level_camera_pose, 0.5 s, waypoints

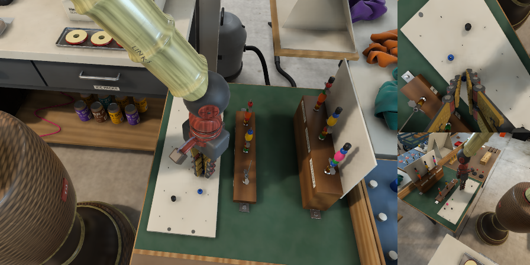R 12 641 334, 0 100 0, -76 0 66, 11. Camera 665, 0 82 57, 100 1 0
R503660333500600500424500566011

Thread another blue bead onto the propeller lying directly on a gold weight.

R504646333500600500440500580009
